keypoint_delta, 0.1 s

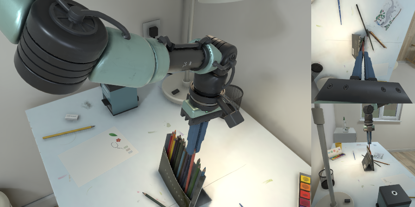R 84 528 450, -9 99 -5, -88 -10 -46, 6. Camera 1475, 0 66 75, 100 1 0

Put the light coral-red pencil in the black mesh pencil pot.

R491485496506498501516501506
